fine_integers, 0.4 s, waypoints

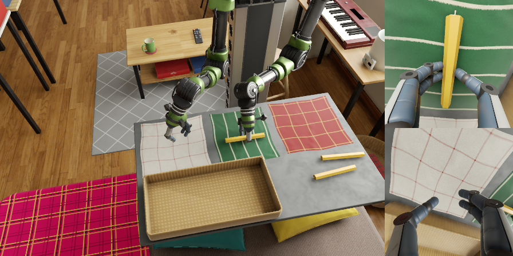R 439 -475 110, 0 1 -100, -49 87 1, 38, tips 0 -28 145, 12 26 147, -12 27 147. L 434 -177 21, 0 0 -100, 100 -1 0, 20, tips 0 19 145, 12 -18 146, -12 -18 146. Base. Camera 1224 -481 1115, -63 5 -78, 15 99 -5
43864,-47487,10963,8014,-30348,-114,3774,0,-2834,14541,1152,2650,14679,-1151,2651,14679,43389,-17721,2061,-22352,-22028,-26,1974,0,1893,14477,1151,-1792,14619,-1152,-1789,14623,0,0,0

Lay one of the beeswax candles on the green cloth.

43839,-47484,10970,8014,-30345,-104,3764,0,-2797,14613,1151,2670,14686,-1152,2671,14686,43342,-17682,1817,-22388,-22018,0,2729,0,2274,14482,1151,-2140,14619,-1152,-2137,14624,19,6,5
